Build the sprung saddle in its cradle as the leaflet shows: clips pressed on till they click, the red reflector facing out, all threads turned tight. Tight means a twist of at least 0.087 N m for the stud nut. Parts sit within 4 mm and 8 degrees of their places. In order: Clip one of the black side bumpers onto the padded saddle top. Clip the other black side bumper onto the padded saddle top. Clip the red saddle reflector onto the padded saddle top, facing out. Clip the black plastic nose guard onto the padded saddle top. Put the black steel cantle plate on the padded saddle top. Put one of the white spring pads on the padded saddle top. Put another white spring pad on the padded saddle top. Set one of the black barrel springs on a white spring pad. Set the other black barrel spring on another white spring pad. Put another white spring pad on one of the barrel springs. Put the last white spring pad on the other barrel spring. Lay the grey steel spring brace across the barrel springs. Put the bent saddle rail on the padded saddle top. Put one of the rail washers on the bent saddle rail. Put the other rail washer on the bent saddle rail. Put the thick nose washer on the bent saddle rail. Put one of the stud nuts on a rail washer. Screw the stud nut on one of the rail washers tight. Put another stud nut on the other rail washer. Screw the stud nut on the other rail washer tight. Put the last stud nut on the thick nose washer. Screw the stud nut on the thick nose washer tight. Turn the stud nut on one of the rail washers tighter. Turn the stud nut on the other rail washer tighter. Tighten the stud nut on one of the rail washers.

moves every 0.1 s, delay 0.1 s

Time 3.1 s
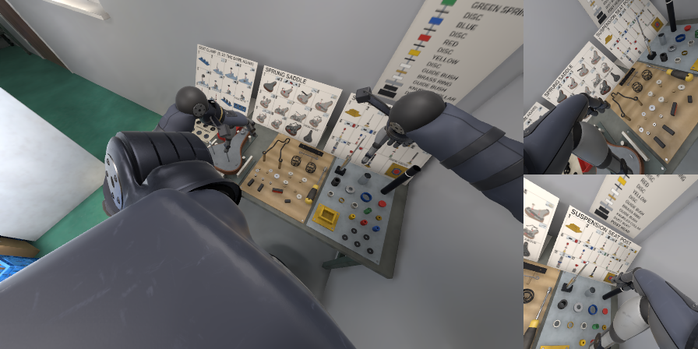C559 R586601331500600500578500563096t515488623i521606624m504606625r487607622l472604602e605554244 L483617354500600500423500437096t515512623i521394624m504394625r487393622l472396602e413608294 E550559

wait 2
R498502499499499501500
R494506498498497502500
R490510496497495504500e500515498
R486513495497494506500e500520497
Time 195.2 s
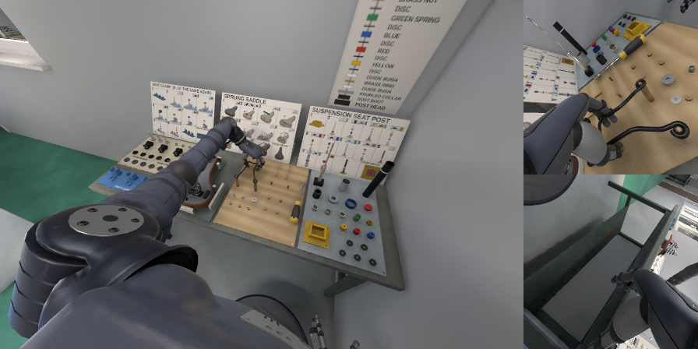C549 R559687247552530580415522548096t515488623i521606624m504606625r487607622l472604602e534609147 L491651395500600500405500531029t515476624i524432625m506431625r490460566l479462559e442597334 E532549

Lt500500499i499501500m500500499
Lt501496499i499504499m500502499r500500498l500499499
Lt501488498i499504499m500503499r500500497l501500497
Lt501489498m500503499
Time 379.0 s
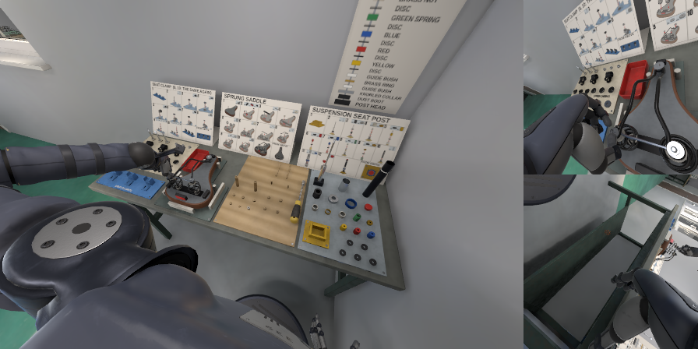C549 R559687247552530580415522548096t515488623i521606624m504606625r487607622l472604602e535609147 L411632366501600500547500412004t518467606i518439608m507457574r490460566l478460559e377546288 E532549

L501501499499441501500t500499500i500501500
L501502498499442501500t500495500i501505500
L502501498499445500500
L502501499499459500500t500501500i501505500
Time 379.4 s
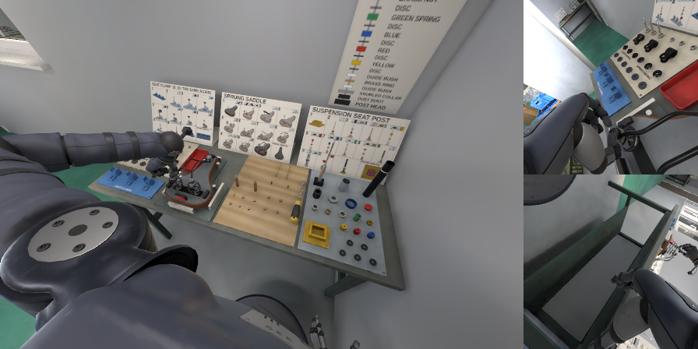C549 R559687247552530580415522548096t515488623i521606624m504606625r487607622l472604602e534609147 L410632366500600501598500479003t518466607i518440608m507457574r490460566l479461560e384553306 E532549

L501501499499480500500i500505500
L500501500499508500500t500500499i500502499
L500501500499536500500t500497498i500503498m500500498r500500498l500500498
L500501500499552500500m500500497r500500497l500500497
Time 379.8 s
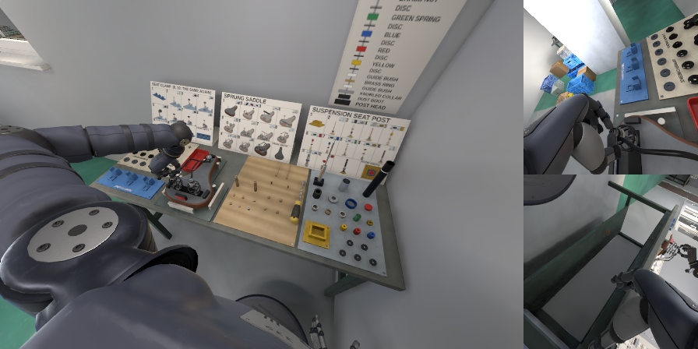C549 R559687247552530580415522548096t515488623i521606624m504606625r487607622l472604602e535609147 L411632366500600501600500502001t517466607i519445608m507457574r490460566l479461560e386554309 E532549

L500501500500557500500t501495498i501505498e478489460
L500500501500559500500i501506497m500500497r500500497l500500497
L500501501500560500500t500494498m500500497r500500497
L501501501500558500500t500493497i501507496m500500497l501499498e488485460
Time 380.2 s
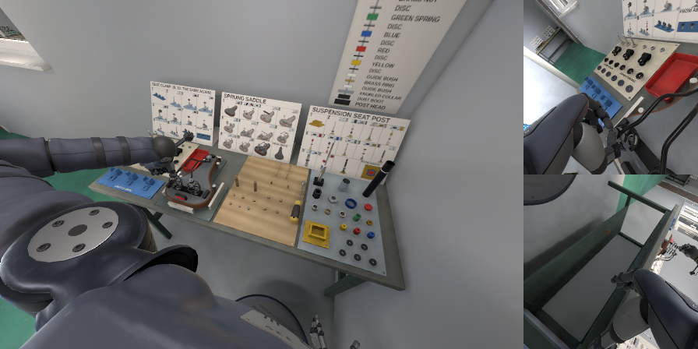C549 R559687248552530580415522548096t515488623i521606624m504606625r487607622l472604602e534609147 L410632366500600500576500435000t518466606i519444608m507457571r490460563l479461556e379550296 E532549

L501501501500554500500t500492497i501508496m500500497r500500497l501499498
L501501501500546500500
L501501500500532500500t502492496i502509495m500500497r500500497l500500498
L500501500500521500500
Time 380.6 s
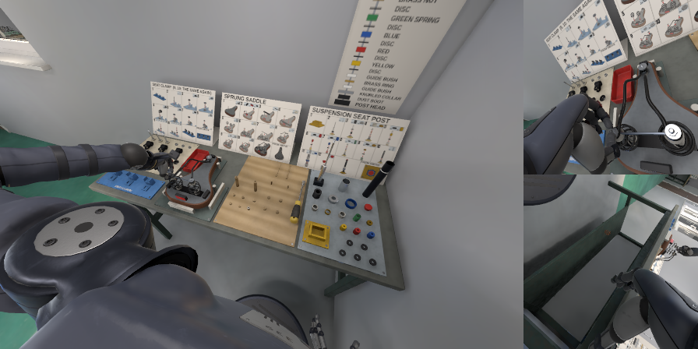C549 R559687247552530580415522548096t515488623i521606624m504606625r487607622l472604602e534609147 L411632367500600500503500400000t517466607i518444608m507457567r491460559l479460554e376541284 E532549

L500501500500517500500
L501501500500516500500m500499498r499499498l500499499
L501501500500515499500
L501501500500515499500e506486510
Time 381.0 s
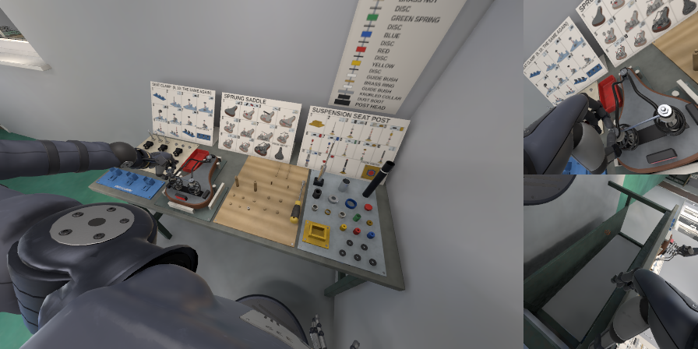C549 R559687247552530580415522548096t515488623i521606624m504606625r487607622l472604602e534609147 L411632367499600500481500402000t518466606i519444608m507456564r490460558l479460552e377537285 E532549

L501500500501513500500t501495498i501505497
L501500500501508500500t500499500i500501500m500500501r500500501
L500500500500502500500t500501500i500499500m500501501
L500500500500494500500t500503500i499497500
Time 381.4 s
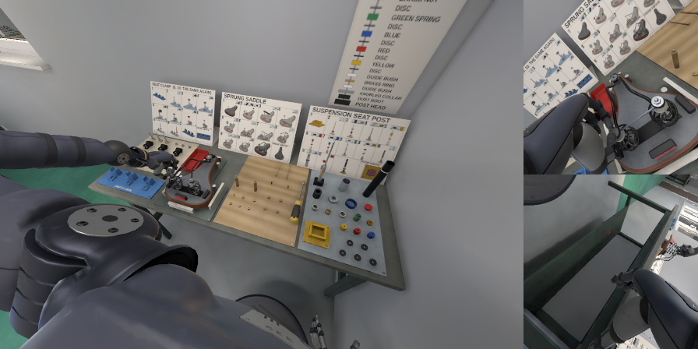C549 R559687247552530580415522548096t515488623i521606624m504606625r487607622l472604602e535609147 L411632367500600500464500407001t517466607i519444608m507456564r490459557l479459552e379532288 E532549

L500500500500489500500t500503500l500501500
L500500500500486500500t500502500i499496500m500500501r500501501l500501501
L499499500500486500500t500499500m500500505r500500502l500501502
L499499500500486500500m500500506r500499504l501501505
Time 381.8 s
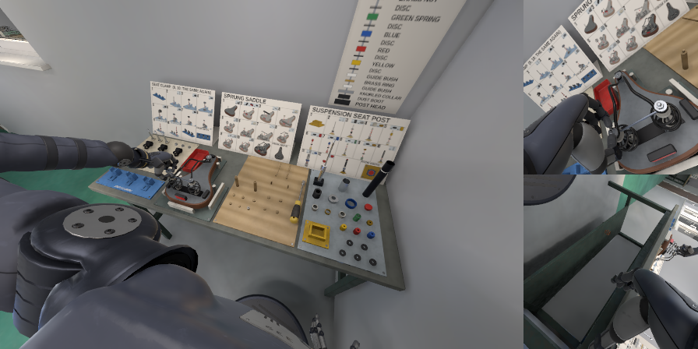C549 R559687247552530580415522547096t515488623i521606624m504606625r487607622l472604602e534609147 L411632367500600500479500402005t517468606i518441608m507457565r490460558l478460552e377536285 E532549

L499500500500486500500m499500506r500500505
L501500500500486500500m499500505
L500499500500482500500r500502503l500500502
L500499499500466500500r500500502l500500502
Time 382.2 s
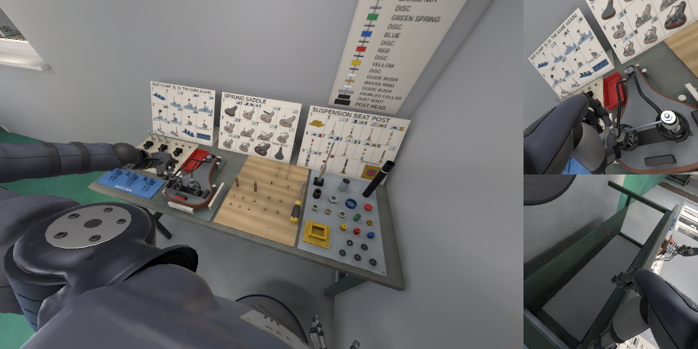C549 R559687247552530580415522547096t515488623i521606624m504606625r487607622l472604602e534609147 L411632367500600500497500400004t517467606i518439608m506457571r490459563l479461557e376540284 E532549

L500500498500451500500m500499502r500500502
L501499499500444500500l500500502
L500500499500442501500r500500501
L501501499499441501500
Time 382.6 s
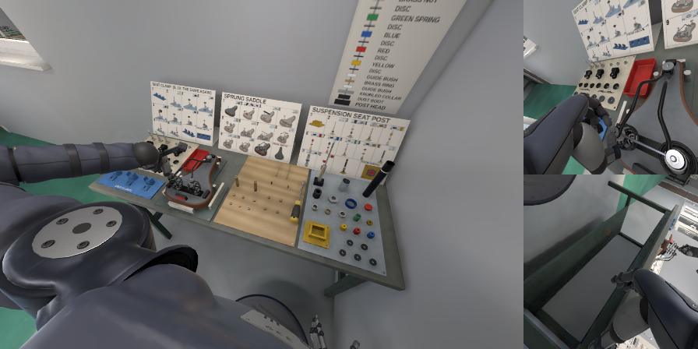C549 R559687247552530580415522548096t515488623i521606624m504606625r487607622l472604602e535609147 L411631366501600501566500425004t517467606i518439608m506456574r490460565l479461559e379549295 E532549

L501501499499442500500t500495500i500506500
L502501498499444500500
L502502498499450500500
L501502499499469500500t501502499i501506499
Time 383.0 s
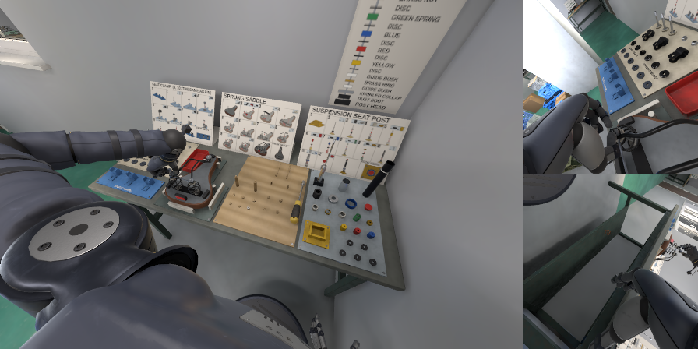C549 R559687247552530580415522548096t515488623i521606624m504606625r487607622l472604602e534609147 L411632366500600501600500498000t517465607i518443609m506456574r490460566l478461560e387554311 E532549

L500502499498493500500t501500498i501503498m500500499
L500502500499523500500t501496496i501506496m500500497r500499498l501500498
L500501501499545500500t501492495i501507495r500500497
L500500500499555500500t501492497m500500497l501500497e479489464
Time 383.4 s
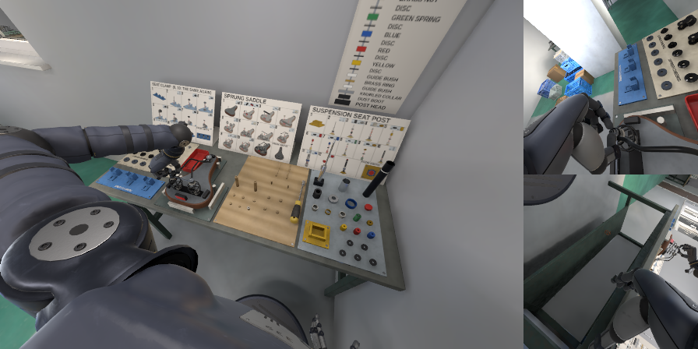C549 R559687247552530580415522548096t515488623i521606624m504606625r487607622l472604602e535609147 L411632366500600501600500492001t517466606i519444608m506456573r490459565l479461559e385553307 E532549

L500501501500558500500m500500497r500500497l501500497
L500501501500559499500m500500497r500500497e480485453
L500501501499559500500m500500497r500500497l500500498
L501501501500557500500m500500497r500500497l500500498
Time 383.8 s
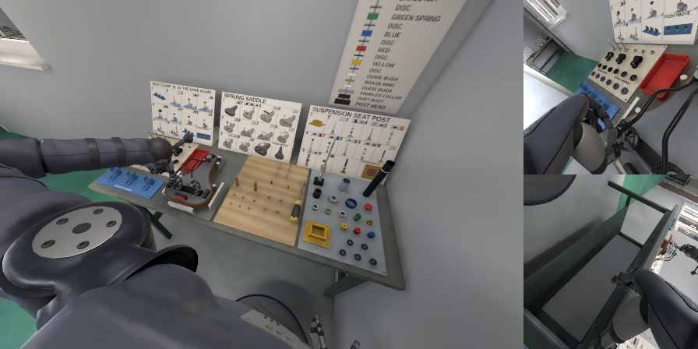C549 R559687247552530580415522547096t515488623i521606624m504606625r487607622l472604602e535608147 L411632366500600500568500427001t518466606i518444608m506456569r490460562l479461556e378548294 E532549

L501501501500553500500
L501501501500539500500m500500497r500499497l500499498
L501500501501524499500
L501500500500516499500m500500497l500499498
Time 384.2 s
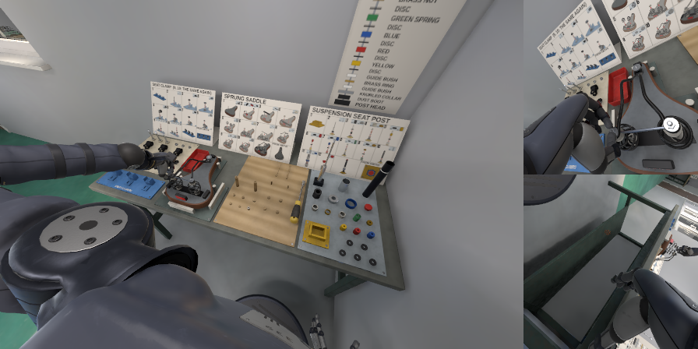C549 R559687247552530580415522548096t515488623i521606624m504606625r487607622l472604602e534609147 L411632367499600500498500400001t518465606i518444608m506456566r490459558l479460553e376540284 E532549

L501501500500514500500
L501501500500513500500m500499498r499499499l500499499
L501500500500513500500
L501501500500514500500e507486512
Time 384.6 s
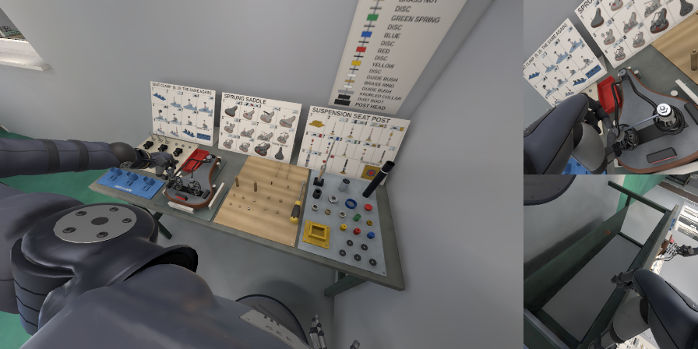C549 R559687247552530580415522548096t515488623i521606624m504606625r487607622l472604602e535609147 L411632367500600500480500402001t518465606i518444608m506456563r490459557l479459552e378536286 E532549

L501500501500512500500r500499499l500499499
L500500501500507500500
hold
hold
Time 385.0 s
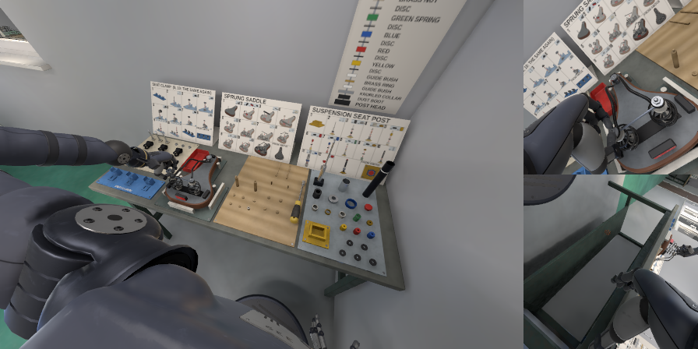C549 R559687247552530580415522548096t515488623i521606624m504606625r487607622l472604602e534609147 L411632367500600500464500407001t518465606i518444608m506455563r490458556l478458551e380531290 E532549

hold
L501500501500501500500t500495498i501505497
Lt500499499i500501499
L500501500500496500500t500501500i500499500e500500500
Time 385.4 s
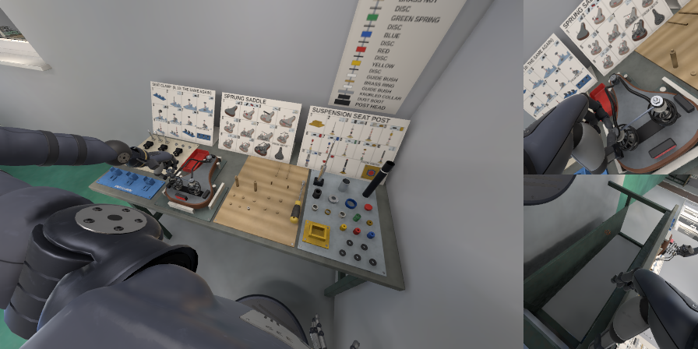C549 R559687247552530580415522548096t515488623i521606624m504606625r487607622l472604602e534609147 L411632367500600500463500407001t518466607i519444608m506455563r490458556l478458551e380531290 E532549

L500501500500491500500t500502500i499497500e499501498
L500500500500489500500t500503500
L500499500500489500500
L500499500500489500500t501500500i500497500m500501503r500501502l500501502
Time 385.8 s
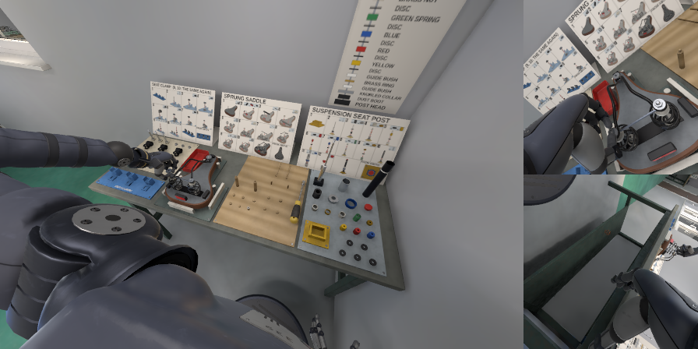C549 R559687247552530580415522547096t515488623i521606624m504606625r487607622l472604602e534609147 L411632367500600500474500403005t518468606i518442608m506455563r490458556l478458551e378534287 E532549

L500500499500488500500t500498500m500501506r500501504l500501503
L500500500500488500500r500503505l501502506
L500500500500489500500m500500506r500501506l501501503
L500500500500489500500m500500506
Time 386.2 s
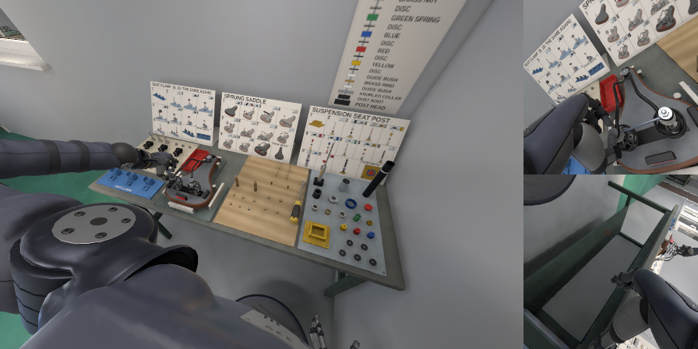C549 R559687247552530580415522547096t515488623i521606624m504606625r487607622l472604602e534609147 L411632367500600500491500400004t518467606i518439608m506456568r490460560l478460555e377538285 E532549

L500500499500482500500r500499503l500500502
L500500498500465500500m500500502r500500502
L500499499500451500500m500500501r500500502
L500499500500444501500m500500501r500500502l500500502
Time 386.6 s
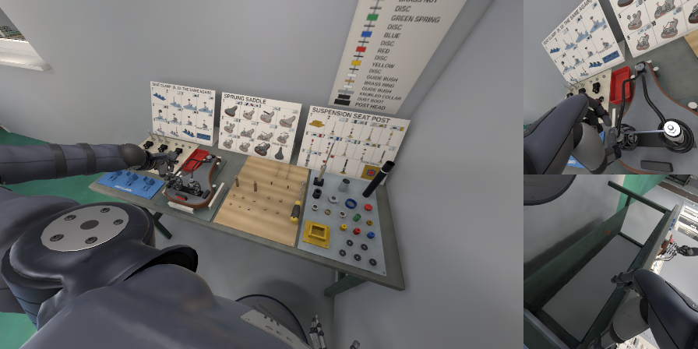C549 R559687247552530580415522548096t515488623i521606624m504606625r487607622l472604602e535609147 L411632366501600500530500405004t518467606i518439608m506456573r490460564l478460557e377545288 E532549

L500500499500441501500
L500501498500441500500
L501501498499442500500t500496500i500506500l501501501
L502501498498443500500
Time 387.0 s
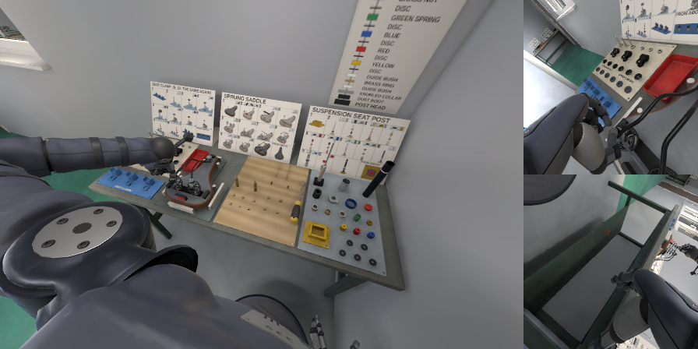C549 R559687247552530580415522547096t515488623i521606624m504606625r487607622l472604602e534609147 L410632366501600502592500461004t518467606i518439608m506456574r490460566l478460559e383552304 E532549

L502501498498451500500t500496500
L501501499499472501500t500502500i501506499
L500501499499497500500t501500499i501503498
L500501500499525500500t501497497i501506496m500500498r500500498l500500498
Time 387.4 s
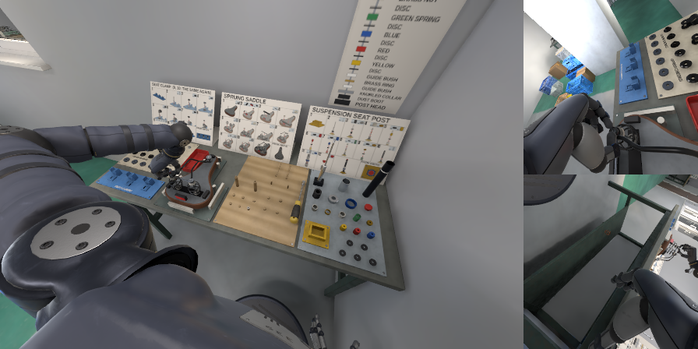C549 R559687247552530580415522547096t515488623i521606624m504606625r487607622l472604602e534609147 L411632365499600501599501515000t517465607i518444609m506456574r490460566l479461560e388555312 E532549

L500501501499546500500t501492496i501507495m500500497r500500497
L500501501500556500500l501500497e479488464
L500501501500558500500i501508496m500500497r500500497l501499497
L500501502500558499500m500500497r500500497
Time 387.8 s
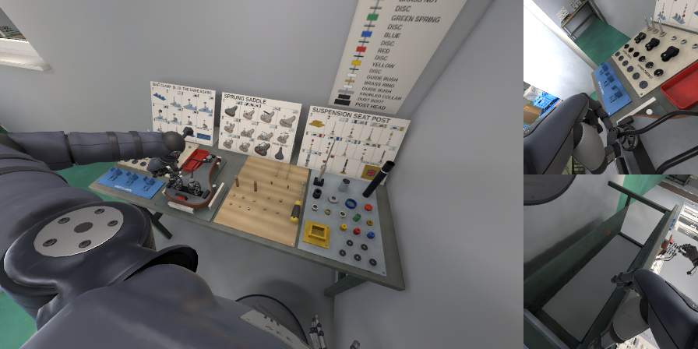C549 R559687248552530580415522548096t515488623i521606624m504606625r487607622l472604602e534609147 L410632366500600500587501450000t518465606i519444608m506456571r490460563l479461557e380549299 E532549

L501501502500558500500m500500497l500500498e485483457
L501501501500556500500m500500497r500500497l500500498
L502501501500552500500
L501501501500537500500m500500497r500499497l500499498
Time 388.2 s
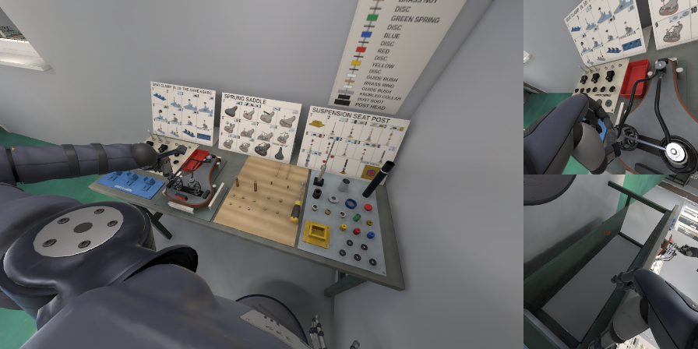C549 R559687247552530580415522548096t515488623i521606624m504606625r487607622l472604602e535609147 L411632367500600500521500402000t518465606i518444608m507456567r490460560l479460554e376542285 E532549

L501501501500521499500
L501501500500514499500i502508495m500500497r500499498l500499498
L501501500500513499500
L501501500500513500500m500499498r499499498
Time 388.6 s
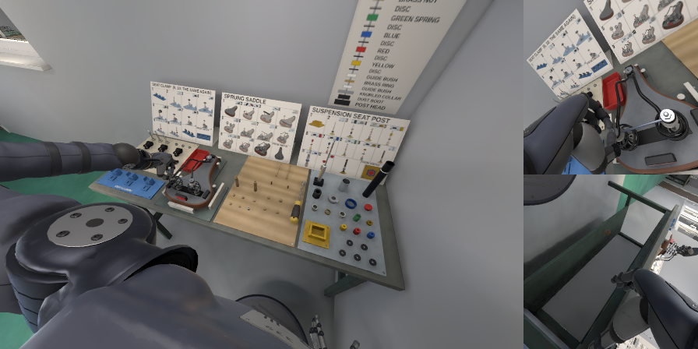C549 R559687247552530580415522548096t515488623i521606624m504606625r487607622l472604602e534609147 L411632367500600500488500401000t518465606i519444608m507456564r490459558l479459552e377537285 E532549

L501501500500512500500
L501501500499512500500e507485512
L501501500500512500500i501508496r500499499l500499499
L501500501500509500500t500497498i500504498l500499500e507489511
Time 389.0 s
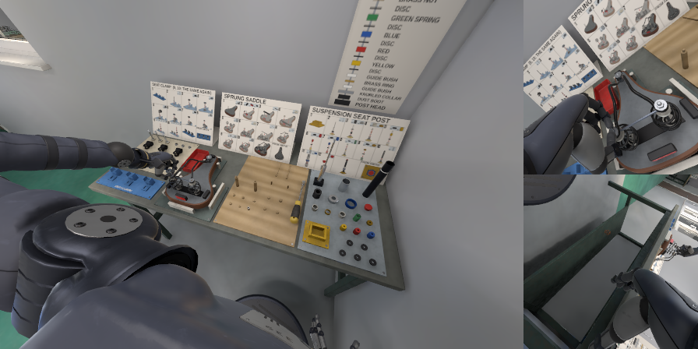C549 R559687247552530580415522548096t515488623i521606624m504606625r487607622l472604602e534609147 L411632367499600500469500405000t518465606i519444608m507455563r490458556l478459551e380530290 E532549

L501500501500505500500t500501500i500499500r500501500l500500501
L500501500500499500500t500502500i500498500r500501501l500501501
L500500500500493499500t500503501i500496500e500499500
L500500500500490499500e497504495
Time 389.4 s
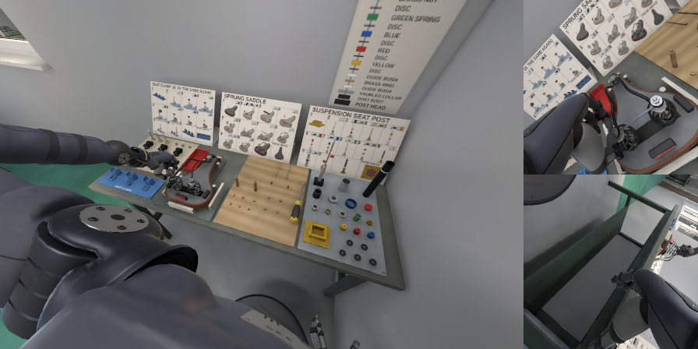C549 R559687247552530580415522548096t515488623i521606624m504606625r487607622l472604602e535609147 L411632367499600500464500407001t517466606i519444608m507455563r490459556l478459552e381529291 E532549

L499499500500490500500t501500500i499496500m500501503r500500502l501500502
L499499500500490500500t500499500i499498500m500500506r500502503
L499499500500490500500m500500506r500501506l501502505
L500500500500490500500m500500506r500501504l500501503
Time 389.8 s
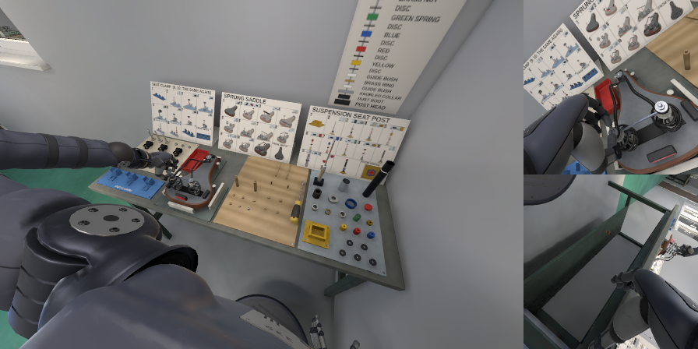C549 R559687247552530580415522548096t515488623i521606624m504606625r487607622l472604602e535609147 L411632367500600500480500402005t518467607i518439608m507456567r490460559l478459553e378534287 E532549

L500500500500490501500m500501505l500500503e498507498
L500500500500490501500m500501504r500500502l500500503
L500500500500490500500m500500502r500500502l500500502
L500500500500490500500m500500502r500500502
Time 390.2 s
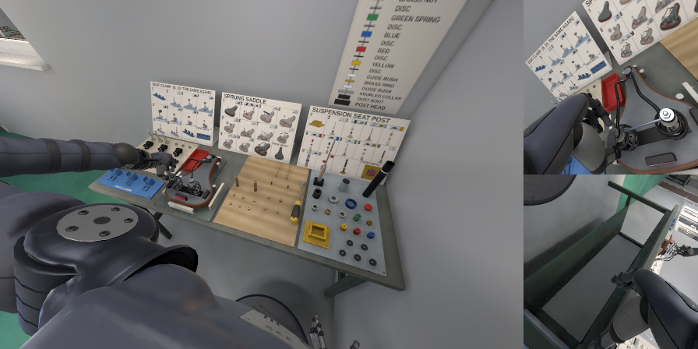C549 R559687247552530580415522547096t515488623i521606624m504606625r487607622l472604602e534609147 L411632367500600500493500400004t517467607i518439608m507457573r490460563l478460557e378536286 E532549

L500500499500478500500r500500502l501500501
L500500499500459500500
L500499499500446500500
L500499499500442500500
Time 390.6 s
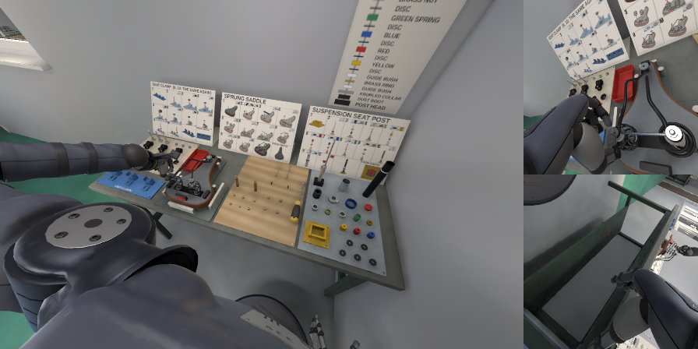C549 R559687247552530580415522548096t515488623i521606624m504606625r487607622l472604602e535609147 L411632367500600500538500407004t517467607i518439608m507457574r490460565l479460559e378544290 E532549

L501500498500441500500
L501501498499441501500i500501500
L501501498499443501500t500495500i500505500
L502502499499445500500
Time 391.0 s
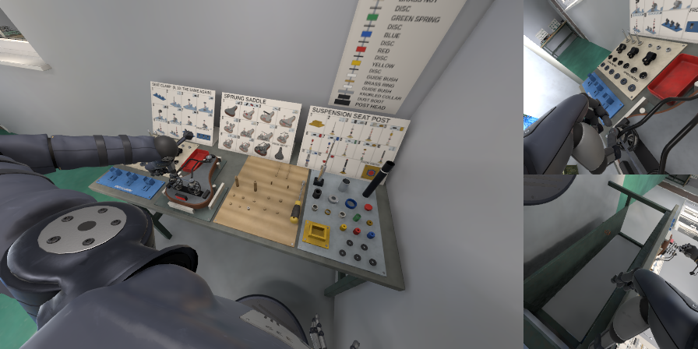C549 R559687247552530580415522548096t515488623i521606624m504606625r487607622l472604602e534609147 L411632366500600501595500469004t517467607i518440608m507457574r490460566l479460559e384552306 E532549

L502502498499459500500i500506500
L501501499498480500500t501502499i501506499
L499501499499508500500t501501498i501503498
L499501500499535500500t501498497i501504496m500500498r500499498l500500499
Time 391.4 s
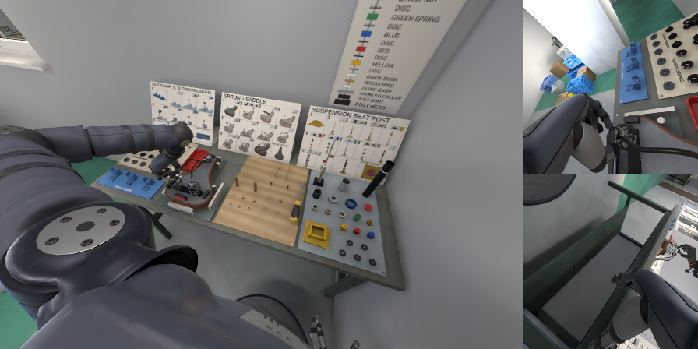C549 R559687247552530580415522547096t515488623i521606624m504606625r487607622l472604602e534609147 L411632365500600501599500516000t517464607i518444609m507457574r490460566l479460559e388555312 E532549

L500501501499552500500t500496498m500500497r500500497l500500497
L500500501500557500500t500494498i501505498e480484463
L500500501500558500500t500494498i501506498m500500497r500500497
L500500501500559500500t500493497m500500497r500500497l500500498
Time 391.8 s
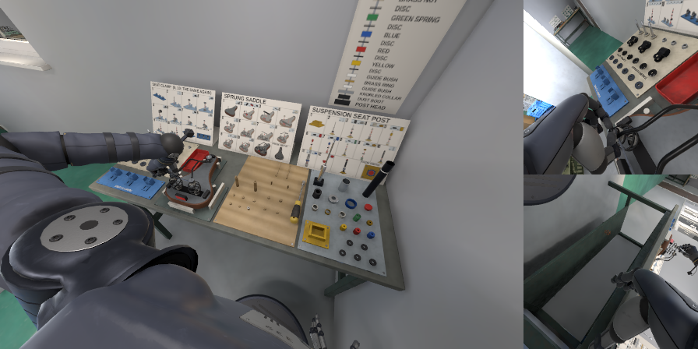C549 R559687247552530580415522548096t515488623i521606624m504606625r487607622l472604602e534609147 L411632366500600500583500444000t517465606i519444608m507457572r490460563l479460557e380548298 E532549

L501501501500560500500t501492497i501507497m500500497l501499498
L501501501500559500500t501491496i501508496m500500497r500500497l501499498e494479471
L501500501500546500500
L500501501500525499500m500500497r500499497l500500498
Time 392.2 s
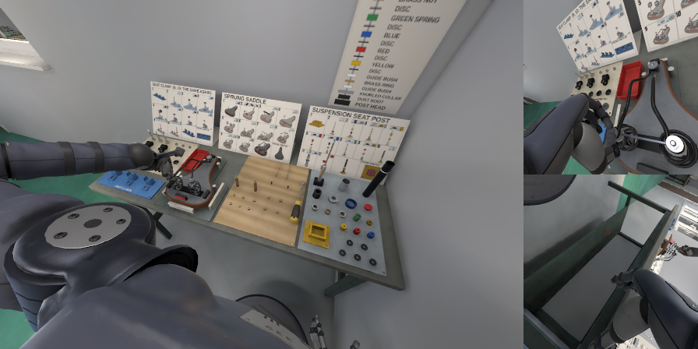C549 R559687248552530580415522548096t515488623i521606624m504606625r487607622l472604602e534609147 L411632367499600500521500402000t517465606i519444608m507456568r490460560l479460555e377541287 E532549

L500501501500512499500
L500501500500508500500t501492496m500500497l500500498
L500501500500507500500
L500501500500507500500m500499498r499499499l500499499
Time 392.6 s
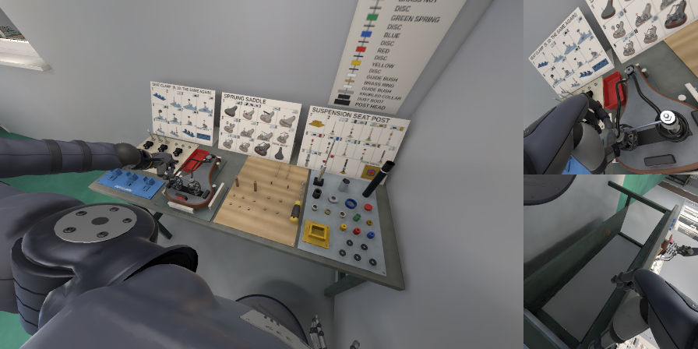C549 R559687247552530580415522548096t515488623i521606624m504606625r487607622l472604602e534609147 L411632367499600500493500400000t517465607i519445608m507456565r490459557l479459553e377536286 E532549

L500501500500507500500
L500501500500507500500
L500501500500507500500m500499499r500498499l500499499
L500501501500507500500
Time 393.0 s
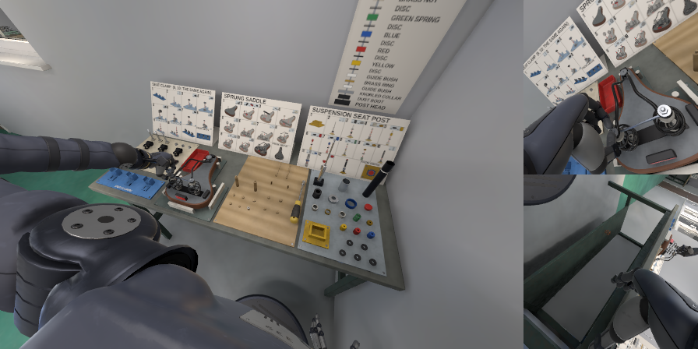C549 R559687247552530580415522548096t515488623i521606624m504606625r487607622l472604602e534609147 L411632367500600500481500402000t517465607i519445608m507455563r490459557l478459552e379533288 E532549

L500501500500507500500e504493506
L500501500500507500500e504492506
L499500500499507500500
L499500500499507500500
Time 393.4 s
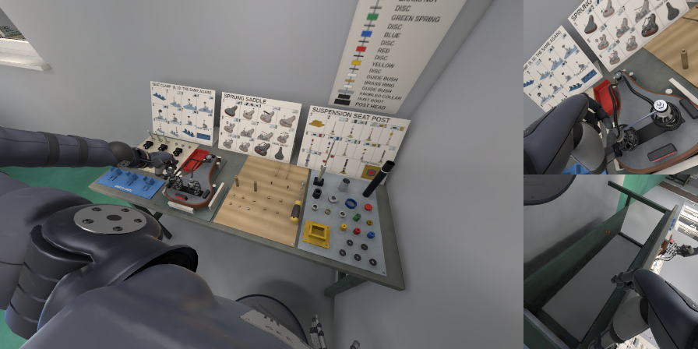C549 R559687247552530580415522548096t515488623i521606624m504606625r487607622l472604602e534609147 L411632367500600500472500404001t517465607i519445608m507455563r490457556l478458551e380530290 E532549

L500501501500506500500
L500501501501504500500
hold
hold
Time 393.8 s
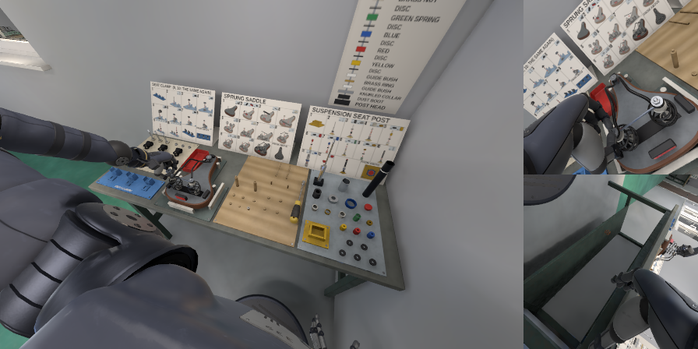C549 R559687247552530580415522548096t515488623i521606624m504606625r487607622l472604602e534609147 L411632367500600500464500407001t517465607i519445608m507455563r490457556l478458551e386522298 E532549

hold
Lt501495497i501505497
L500501500499501500500t500499499i500501499
L499500499499499500500t500501500i500499500
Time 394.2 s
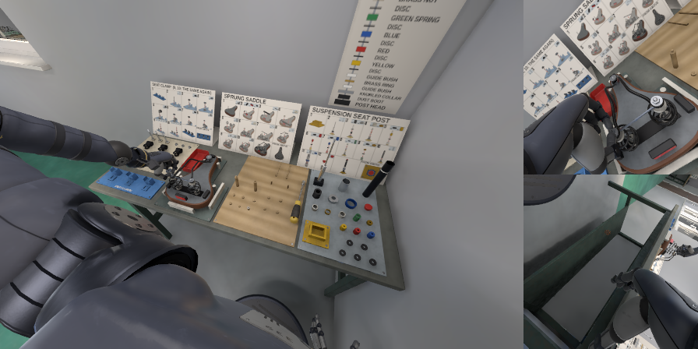C549 R559687248552530580415522548096t515488623i521606624m504606625r487607622l472604602e535609147 L411632367500600500463500407001t517466606i519445608m507455563r490457556l478458551e388521300 E532549

L499500500500494500500t500503500i500497500e483518480
L500500500501492500500t500504501i500497500
L499500501501492500500t500502500i499496500m500500501
L500500500500492500500t500499500i499497500m500501505r500501502l500501501
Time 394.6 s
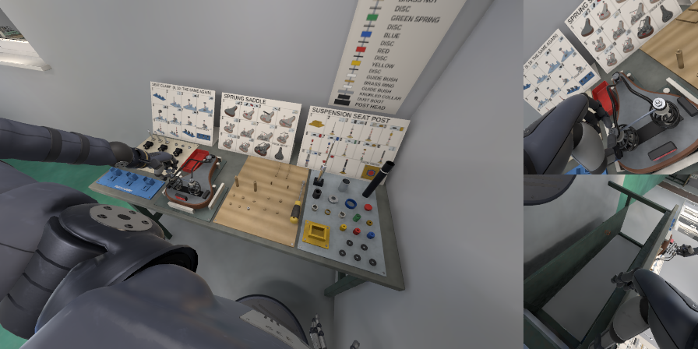C549 R560687248552530580415522548096t515488623i521606624m504606625r487607622l472604602e535609147 L411633367500600500472500404006t517469607i518442608m507455563r490457556l478458551e382528292 E532549

L501500501500492500500m500501506r500502506l500502503
L502499501500492500500i500499500m500500506r500502504l501502506
L500500499500492500500m499500506r500501507l501501504
L499500499500492500500m499500502r500501505
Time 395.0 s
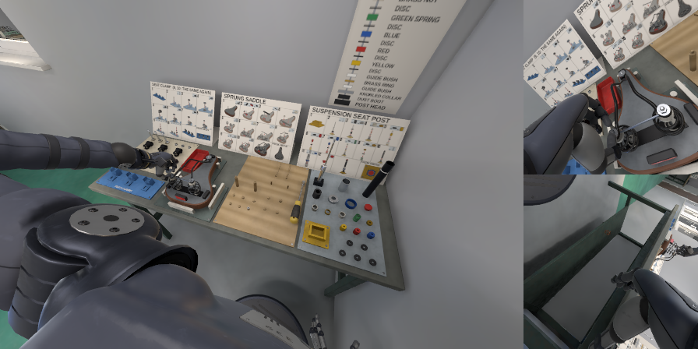C549 R559687247552530580415522548096t515488623i521606624m504606625r487607622l472604602e534609147 L411632367500600500484500401005t517467607i518439608m507455570r490459561l478460556e379533288 E532549

L500500500500492500500m500500502l500500502
L501499500500492500500m500500502r500500502
L500499500500492500500m500501503
L500500500500492500500m500500502r500500501l500500502
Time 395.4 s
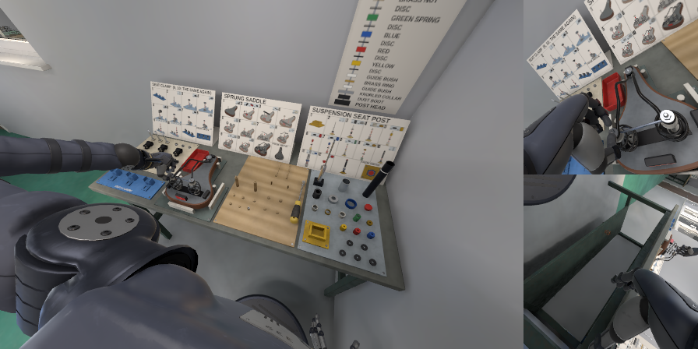C549 R559687247552530580415522547096t515488623i521606624m504606625r487607622l472604602e534609147 L411632367500600500496500400004t517467607i518439608m506456573r490460565l478460557e378536286 E532549

L500500499500486500500m500500501
L500500499499468500500m500500501
L500499499500450500500l501501501
L500499499500442501500
